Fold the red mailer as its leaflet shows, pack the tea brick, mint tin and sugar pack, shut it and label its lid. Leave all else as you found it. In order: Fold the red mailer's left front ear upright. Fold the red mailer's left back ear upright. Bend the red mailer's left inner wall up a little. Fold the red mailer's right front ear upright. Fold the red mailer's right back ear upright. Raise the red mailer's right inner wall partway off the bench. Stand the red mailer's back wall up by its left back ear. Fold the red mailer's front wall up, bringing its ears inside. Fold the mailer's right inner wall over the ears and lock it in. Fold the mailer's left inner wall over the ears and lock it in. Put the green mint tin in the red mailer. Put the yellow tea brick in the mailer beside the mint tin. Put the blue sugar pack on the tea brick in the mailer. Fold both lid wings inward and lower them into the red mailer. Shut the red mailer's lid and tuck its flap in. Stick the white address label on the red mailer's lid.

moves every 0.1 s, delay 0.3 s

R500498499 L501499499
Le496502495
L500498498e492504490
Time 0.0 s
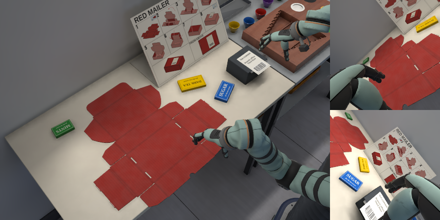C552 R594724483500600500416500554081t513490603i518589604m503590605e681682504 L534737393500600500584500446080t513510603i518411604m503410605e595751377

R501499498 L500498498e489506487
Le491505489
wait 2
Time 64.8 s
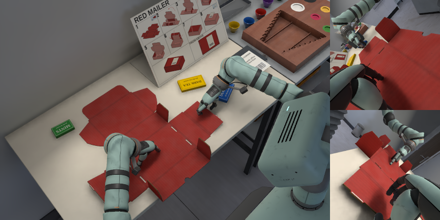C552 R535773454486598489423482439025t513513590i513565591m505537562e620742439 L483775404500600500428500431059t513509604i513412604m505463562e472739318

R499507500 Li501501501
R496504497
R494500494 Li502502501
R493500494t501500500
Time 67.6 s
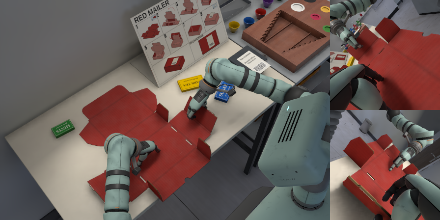C552 R525766444497600497424496435018t513512590i515548592m505537562e610738442 L483775404500600500428500431059t512511603i512414605m505463560e472740318

Rt500504500i500498498m500500499
R499499500t501506500i501497498m500500498
Rt501505499i501496498
Rt501505499i501496498m500500498
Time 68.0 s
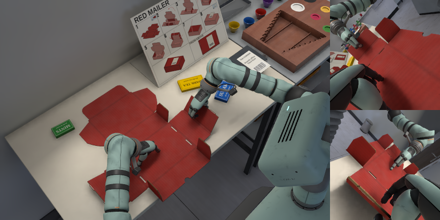C552 R527767445497600497424496435015t513513590i516544591m505537562e611738442 L483775404500600500428500431059t512511603i512414605m505463561e472740318

Rt501506499i501495498m500500498
Rt501507499i501495498
Rt501508498i501494498
Rt501508498i501494498m500500499
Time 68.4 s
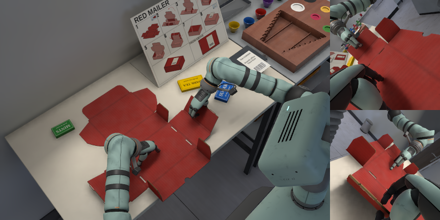C552 R527767445497600497424496435007t513518590i517540589m505537560e611738442 L483775404500600500427500431059t512511603i512414605m505463561e472740318

Rt501508497i501494497
Rt501508496i502493495m500500499
Rt501508495
Rt501508495i502491493m500500499
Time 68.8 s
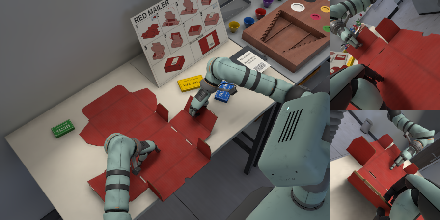C552 R527767445497600497424496435000t514524591i517537589m505537558e611738442 L483775404500600500428500431059t512511603i512414605m505463561e472740318

hold
R497497498t501509494i503490492m500500499
R495494496
R493490495t501510494i503489491m500500499
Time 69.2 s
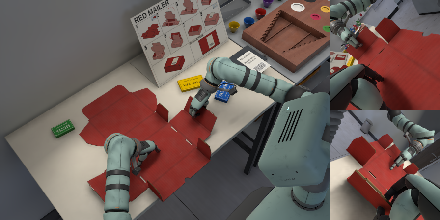C552 R527767445497600497424496435000t514525591i517538590m505537557e611738442 L483775404500600500428500431059t512511603i512414605m505463561e472740318

R492488493
R490486491t501511494i503488490
R488483489
R485482487t501512493i503488488m500500499
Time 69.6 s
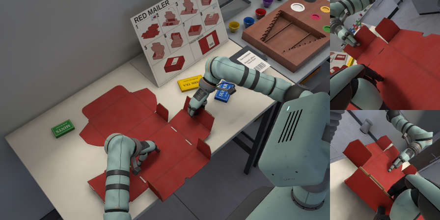C552 R525764443497600497424496435000t514526591i517538590m505537556e610737443 L483775404500600500428500431059t512511603i512414605m505463561e472740318

R483483485
R482485484t501513492i503487487
R481489483
R482492484
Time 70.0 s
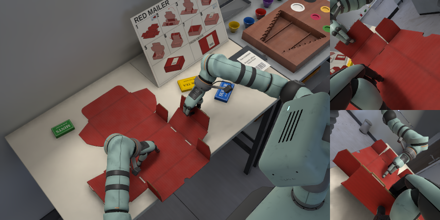C552 R520756439497600498424497435000t514526591i517537590m505538556e606733444 L483775404500600501428501431060t512511603i512415605m505463561e472740318

R485495486t501514493m500500499
R489497491t501507497i502493494
R495498496t500499500i500499500m500499500
R498498498i500501500m500499500
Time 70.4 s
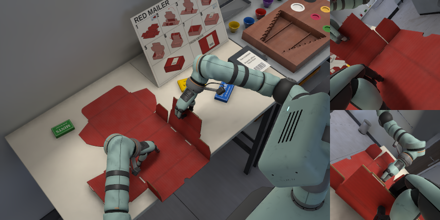C552 R513751432498600498424497435000t514526591i517537590m505538556e599730444 L483775404500600501428501431060t512512603i512415605m505463561e472740318

R499497499t500498499i500502500
R501490501t500498500i500503501
R505479505t500497499i500504501
R506475506t499492499i498514501m500500502
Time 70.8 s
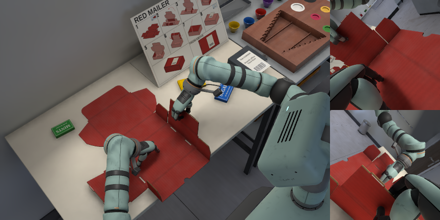C552 R511751430497600498424497435001t514524591i517537590m505538556e596730444 L483775404500600501428501431060t512511603i512414605m505463561e472740318

R505479505t499488499i498518501m500499504
R499485498499504500500t499495500i498511501m500499504
R492490490499510502500t499494499i498510500m500499504e497503499
R487492483498513503500t499494501i498511500 L500503499
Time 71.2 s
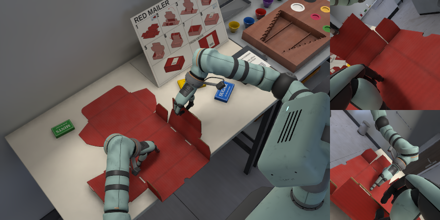C552 R513743432497600498424496435012t514518591i516546591m505538557e597726446 L483775404500600501428501431060t512511603i512414605m505463561e472740318

R486493481498515503500t500489508i498515501m500500502 L500495499
R486492481498515504500t500488512i499517507 L500485499
R487491480498514504500t499484511i499517513 L501476499
R492493484499510503500t501486506i500515512 L502479498t501500500i500496499m500500501
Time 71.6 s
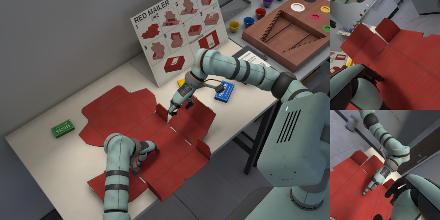C552 R509739427494600496415493448027t513510591i514561592m505537561e597725446 L483774404500600500427500431059t512511603i512415605m505463561e471740318

Rt501491502i501509506 L501489498t500501500
R500499499t500496500i500506501
hold
hold
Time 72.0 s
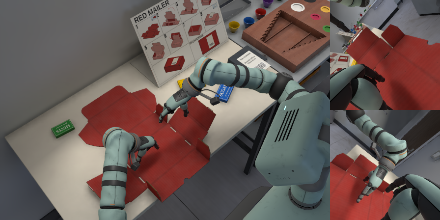C552 R504736420489599496408488464056t513492604i512583605m505537562e595725445 L483767404500600500427500431056t513508604i513416605m505463561e469736318

Rt500501501i500501500
hold
R503500498 L501499499
hold
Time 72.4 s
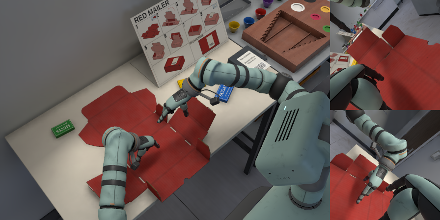C552 R504736421489599496408488464059t513490603i512586605m505537562e595726445 L483767404500600500427500431058t513509604i513413604m505463562e469735318

hold
hold
Lm500500501
Li502499500m499500510
Lt500501500i503499500m499492527
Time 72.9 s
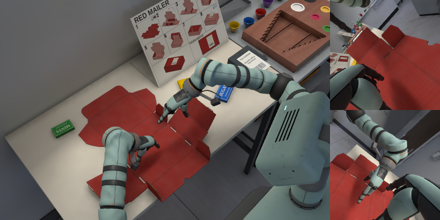C552 R504736420488599496408488464058t513491604i513587604m505537562e595726445 L483767404500600500427500431058t513509604i513413604m505463562e469735318

Li504498500m498468540
Lt500501500i504499500m499450533
Lt500501500i502499500m499461518
Lm500475503
Lm500488499
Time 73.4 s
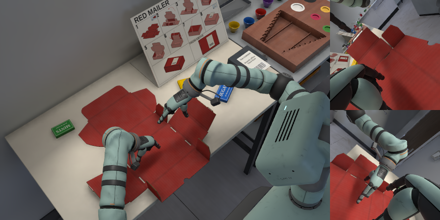C552 R504736420489599496408488464058t513491604i513587604m505537562e595726445 L483767404500600500427500431063t513510603i516412604m504457588e469735318

hold
L496493499501500500500t500495501i500505501m500504499
L487484500t500491501m500505500
L478476500501500501500i500505501m500505500
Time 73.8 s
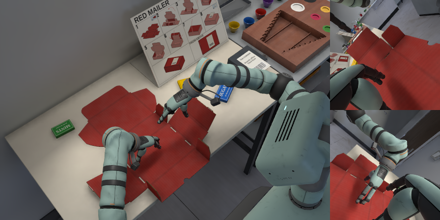C552 R504736420489599496408488464058t513491604i513587604m505537562e595726445 L483767404500600500427500431080t512510603i518411604m504414606e469735318

L471469500502500502500t500494500i500505500m500506500
R497503496500504499500 L469470501502500502500t500495500i500505500
R491509490500509499500 L471479503502501502500t500494500m500505500
R486515487500513498500 L473488504502500502500t500494500i500504500m500505500
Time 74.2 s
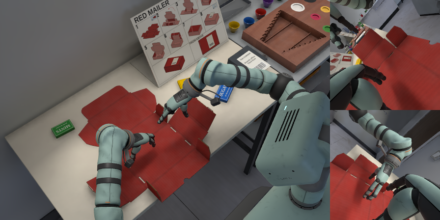C552 R504736420489599496408488464058t513491604i513587604m505537562e595726445 L477761404499600501427500431074t513503604i518416605m504417605e467732319

R483518485500516497500 L475494505502500502500t500494500i500504500m500505500
R484520485500517498500e482512488 L477499505502500502500t500494500i500504500m500505500
R486522487500516498500 L480504504502500502500t500495500i500504500m500505500
R489525489500516497500 L486507503t500495500i500504500m500505500
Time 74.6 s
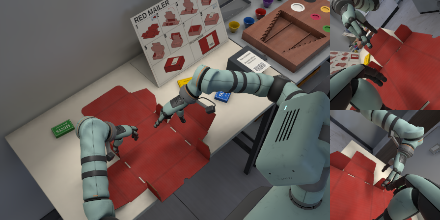C552 R501741417490599497404490475058t513491604i513587604m505537562e592727444 L464752405497600504427500431062t513497604i517422605m504423605e465724321

R491527492500517498500 L493509501501500501500t500495500i500504500m500505500
R492528494500517498500 L498510500t500495500i500504500m500505500
R493528494500517497500 L500511500i500504500m500505500
R494529495500517497500 L501511500t500496500i500505500m500505500
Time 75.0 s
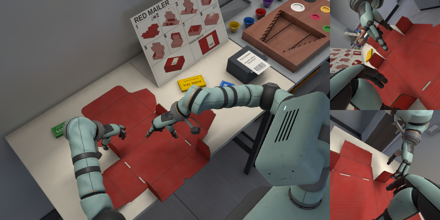C552 R494751411495600498400495500058t513491604i513587604m505537562e585732439 L454754407495600506427500432050t513491604i517427605m504429605e466722325

R494529495501516498500 L502510499i500505500m500505500
R495525496501512498500 L502507499t500497500i500505500m500505500
R498518497500506499500 L501503499t500497500i500505500m500505500
R501513499 Lt500497500i500505500m500505500
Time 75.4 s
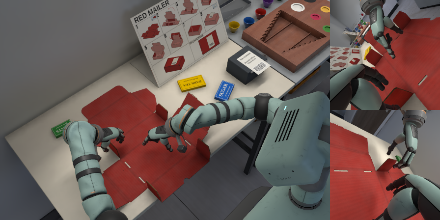C552 R491765409499600499404499526058t513491604i513587604m505537562e580738432 L453759408495600507427501432040t513486604i517432605m504435605e467725325

R502512500 Lt500496500i500506500m500505500
R502509500 Lt500496500i500506500m500505500
R502509500 Lt500496500i500506500m500505500
Ri501498501 Lt500496500i500506500m500505500
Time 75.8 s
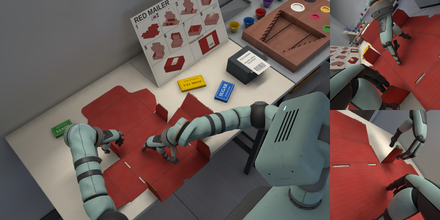C552 R489774408500600499407500537059t513491604i513588604m505537562e579743428 L453762407494600507427501432031t513483604i517438606m504441605e467726325

Lt500496500i500506500m500505500
Rt501501501 Lt500496500i500506500m500505500
Lt500496500i500506500m500505500
Rt501502500i502498501 Lt500496500i500506500m500505500
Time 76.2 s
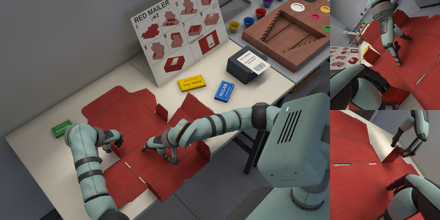C552 R489775408500600499407500537060t512490603i512589604m505537562e579743428 L454761407494600507427500432020t513479604i517445606m504446605e467726325

Rt501503500 Lt500495500i500506500m500505500
Ri502497501 Lt500495500i500507500m500505500
L501499501t500495500m500505500
Rt501503500 Lt500495500
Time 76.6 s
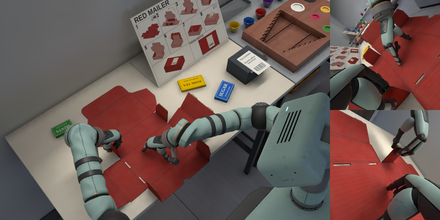C552 R489775408499600499407500537060t512490603i512588604m505537562e579743428 L454762407494600507427500432009t513474604i517452606m504452605e467726326

Rt501500500 Lt500496499i500504499m500501499
Rt500497499i502496502 Lt501486495i500508497m500503498
Rt500495499 L500499500t502478490i499514494m500506496
Ri502495502 Lt503476488i498516492m500507495
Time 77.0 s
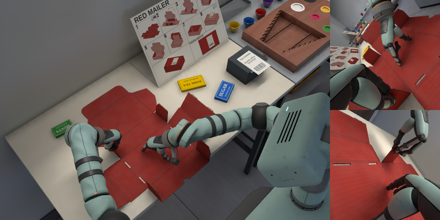C552 R489775408499600500407499537059t513491602i513589604m505537562e579743428 L454761407494600507427500432000t513471605i517458605m504457606e467726326

Lt503476489i498517491m501509495
R502508500 Lm501508496
L500498501
Rt500498499 Li498516492
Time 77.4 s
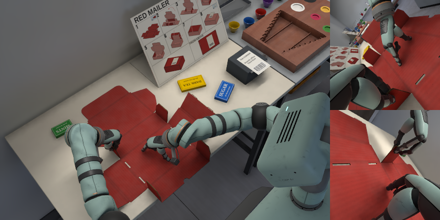C552 R489775408498600500407499537061t513489602i513588604m505537562e579743428 L454762407494600507427500432000t513468604i517458605m503458604e467726326

hold
hold
L501498499
L503497497
L505496495
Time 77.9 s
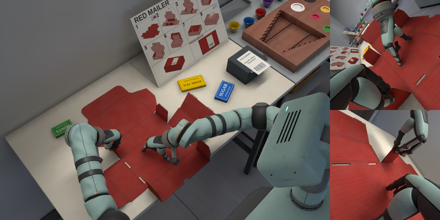C552 R489775408498600500407498537061t513488602i513587604m505537562e579743428 L454762408494600507427501432000t514468604i518458605m504458605e467726326

Rt499499499i501496501 L506496493
L507496492
Ri500496501 L509496492
L510497491
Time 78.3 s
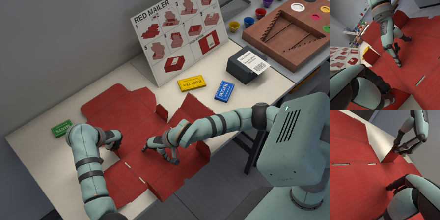C552 R489775408498600500407498537062t513488601i513587605m505537562e579743428 L455761407494600507427500432000t513468604i519458605m504458605e467726324

Rt501499500 L511499490
Ri498496501 L511501489
Rt502500501 L511503488
Ri497497501 L512506489i497518491m500505498
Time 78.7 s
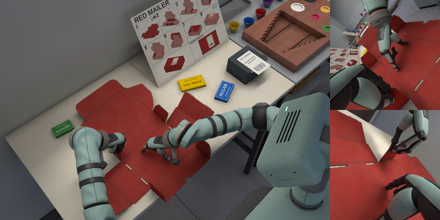C552 R489775408497600500407497537062t511487600i515587605m505537562e580744428 L458761403494600507427500432000t513468604i519458605m504459604e466728319

Rt503501501 L511509490
Ri498498500 L510513491m500502499
L508516492
Ri498498500 L506517494m500505497
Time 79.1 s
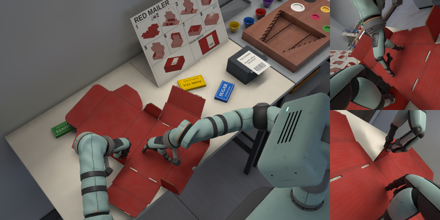C552 R489775408497600500407497537063t511486600i514586605m505537562e580744428 L463761399494599508427500431000t514469604i518458606m504461603e465731313

Rt504500501i498498500 L505519495
Rt504500500i498497500 L503518496
Rt504500500i499495501 L501518498
Ri499493502 L499517500
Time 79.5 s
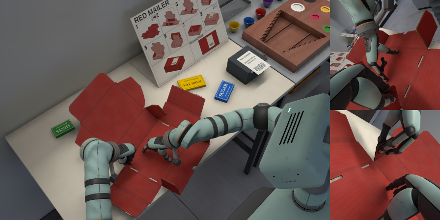C552 R489775407497600500407497536063t511486600i513587604m505537562e580744428 L467764395494600508427501432000t515469604i518459605m504461603e465734309

Ri500491503 L498517500
Ri501488503 L498517501
R502506500i503487504 L498516501
R502499499t499499500i503485504 L498515501
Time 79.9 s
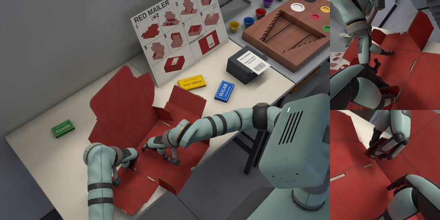C552 R489775408498600500407498537063t513487601i511590603m505537562e579743428 L468768394494600507427501432000t516469604i518459605m502460604e466736308

R502491499i504484504 L498514501
R501484500t497500501i503486503 L498511500
R501480498500501500500t498506503i501495501 L499510499
R505485491501504501500t499511502i500499493
